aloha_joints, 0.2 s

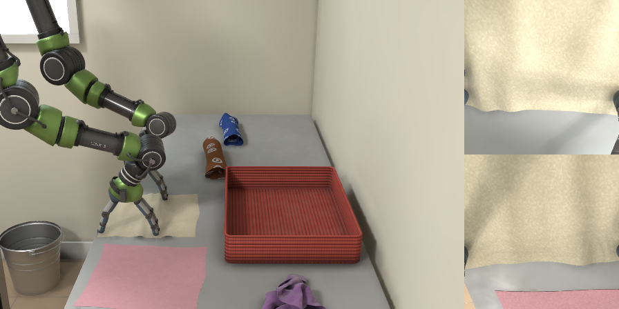R joints -15 9 61 11 -108 16, 401 -111 816, 0 0 -100, 100 -1 0, 126, tips 0 -76 145, 12 74 146, -12 75 146. L joints -17 10 59 11 -108 16, 404 105 816, 0 0 -100, -100 1 0, 126, tips 0 74 145, 12 -74 147, -12 -73 146. Torso joints 815. Base. Camera 677 -1503 1587, 0 93 -37, 100 0 0
[-0.289, 0.178, 1.034, 0.187, -1.889, 0.273, 1.00, 0.000, 0.074, 0.145, 0.012, -0.074, 0.147, -0.012, -0.073, 0.146, -0.270, 0.159, 1.060, 0.192, -1.890, 0.277, 1.00, 0.000, -0.076, 0.145, 0.012, 0.074, 0.146, -0.012, 0.075, 0.146, 0.815, 0.000, 0.000, 0.000]

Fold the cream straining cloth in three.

[-0.300, 0.119, 1.140, 0.190, -1.912, 0.291, 0.97, 0.000, 0.066, 0.148, 0.012, -0.068, 0.149, -0.012, -0.067, 0.149, -0.280, 0.099, 1.167, 0.196, -1.914, 0.295, 0.98, 0.000, -0.068, 0.148, 0.012, 0.068, 0.148, -0.012, 0.068, 0.148, 0.815, 0.000, 0.000, 0.000]
